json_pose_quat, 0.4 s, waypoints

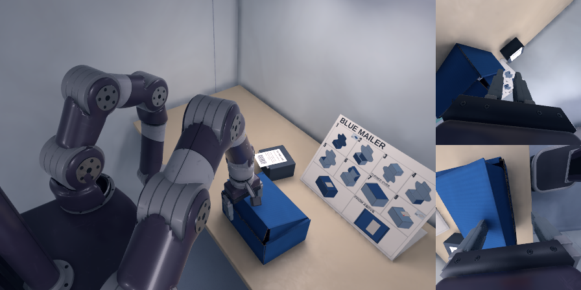R 448 75 172, 8 0 -100, -100 0 -8, 94. L 435 263 163, 90 -1 -45, 37 58 73, 24. Base. Camera 77 -409 951, 38 65 -66, 85 -53 -3
{"right": {"position": [0.448, 0.075, 0.172], "rotation": [0.026, -0.706, 0.707, -0.030], "gripper": 0.094}, "left": {"position": [0.435, 0.263, 0.163], "rotation": [0.469, 0.394, 0.753, 0.240], "gripper": 0.024}, "base": [0.000, 0.000, 0.000]}

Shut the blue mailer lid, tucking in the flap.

{"right": {"position": [0.446, 0.075, 0.168], "rotation": [0.024, -0.707, 0.706, -0.029]}, "left": {"position": [0.436, 0.263, 0.163]}}
